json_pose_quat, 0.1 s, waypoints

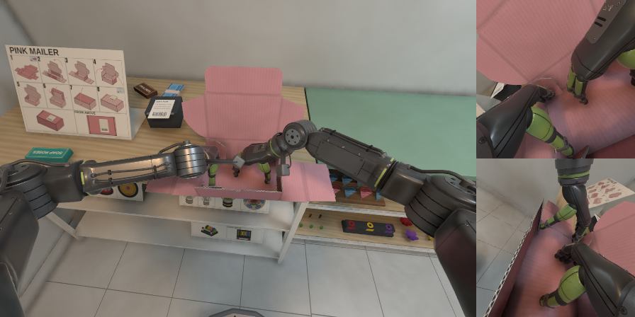R 522 17 17, 1 1 -100, 18 98 2, 83, tips 15 -2 124, 21 96 125, 4 97 126, -12 97 122, -28 97 106. L 518 134 26, 8 -4 -100, -99 -8 -8, 96, tips 15 14 122, 21 -106 124, 4 -106 126, -12 -107 122, -28 -105 102. Base. Head 7 48. Camera 98 8 571, 66 8 -74, 12 -99 0
{"right": {"position": [0.522, 0.017, 0.017], "rotation": [0.006, 0.093, 0.996, 0.008], "gripper": 0.083, "thumb": [0.015, -0.002, 0.124], "index": [0.021, 0.096, 0.125], "middle": [0.004, 0.097, 0.126], "ring": [-0.012, 0.097, 0.122], "little": [-0.028, 0.097, 0.106]}, "left": {"position": [0.518, 0.134, 0.026], "rotation": [0.012, -0.733, 0.678, -0.044], "gripper": 0.096, "thumb": [0.015, 0.014, 0.122], "index": [0.021, -0.106, 0.124], "middle": [0.004, -0.106, 0.126], "ring": [-0.012, -0.107, 0.122], "little": [-0.028, -0.105, 0.102]}, "base": [0.000, 0.000, 0.000], "head": [0.120, 0.840]}

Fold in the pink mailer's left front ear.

{"right": {"position": [0.518, 0.015, 0.001], "rotation": [-0.001, 0.090, 0.996, -0.001], "gripper": 0.080, "thumb": [0.015, 0.004, 0.126], "middle": [0.004, 0.101, 0.127]}, "left": {"position": [0.513, 0.173, 0.026], "rotation": [-0.004, -0.737, 0.675, -0.033], "thumb": [0.014, 0.015, 0.121], "index": [0.021, -0.106, 0.125], "middle": [0.004, -0.107, 0.125]}}
